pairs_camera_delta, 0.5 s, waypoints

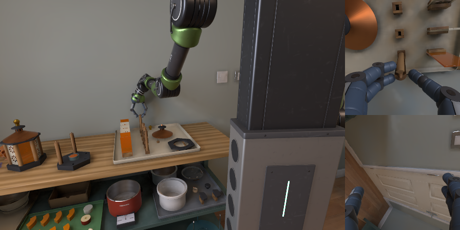R 559 -92 1087, 10 27 96, 3 -96 27, 126, tips 0 -75 146, 12 74 147, -12 74 147. L -221 1 1267, 4 96 28, -100 6 -7, 20, tips 0 18 144, 12 -19 146, -12 -19 146. Base. Camera 487, -3 -96 -29

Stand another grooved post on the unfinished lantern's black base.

R: position x=+0 y=+0 z=+0 index index_x=+0 index_y=+0 index_z=+0 middle middle_x=+0 middle_y=+0 middle_z=+0 | L: position x=+0 y=+2 z=+1 rotation rx=+0.1 ry=+0.0 rz=+0.0 grip=-10 thumb thumb_x=+0 thumb_y=-5 thumb_z=+1 index index_x=+0 index_y=+6 index_z=+1 middle middle_x=+0 middle_y=+6 middle_z=+1 | base forward=+0 left=+0 turn_left=+0.0
